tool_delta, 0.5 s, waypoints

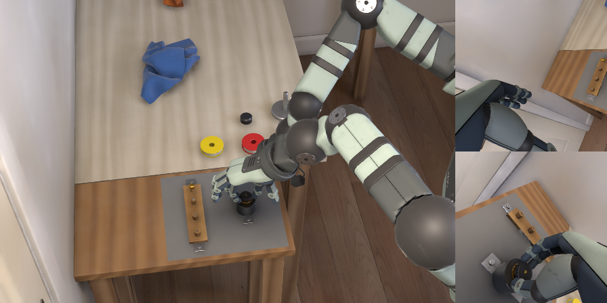R 17 1278 960, -1 100 0, -99 -1 -13, 23, tips 13 22 104, 20 57 105, 5 58 105, -9 35 49. L 16 1009 761, 0 100 0, 97 0 -24, 81, tips 13 10 103, 18 -89 104, 3 -89 105, -11 -90 102. Base. Camera 1327, -1 76 65, 100 2 0

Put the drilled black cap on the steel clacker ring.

R500500504500500501486t500504499i500498499m500497499r500500500 L500500500500500500500 B500500500
